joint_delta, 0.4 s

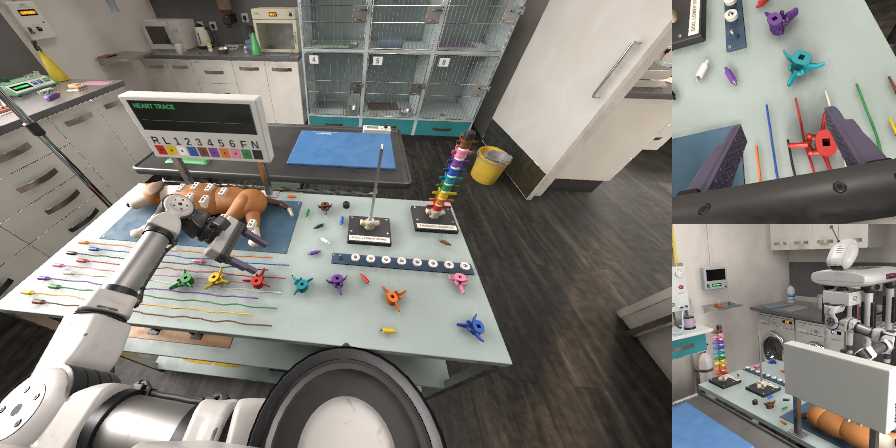R joints -96 81 88 91 54 95 92, 594 262 88, 0 -71 -70, -100 1 0, 79. Torso joints 633. Base. Camera 250 8 605, 69 7 -72, 10 -100 0

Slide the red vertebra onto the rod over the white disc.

R507481527454536554602500 B500500500
